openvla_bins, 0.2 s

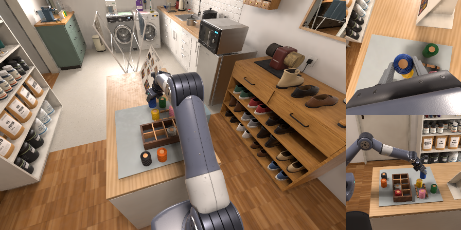R -133 -108 931, -38 33 87, 71 -50 50, 51. Base. Camera 749, 0 -71 -70

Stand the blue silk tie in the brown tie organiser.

138 145 98 127 115 115 103 128 128 128
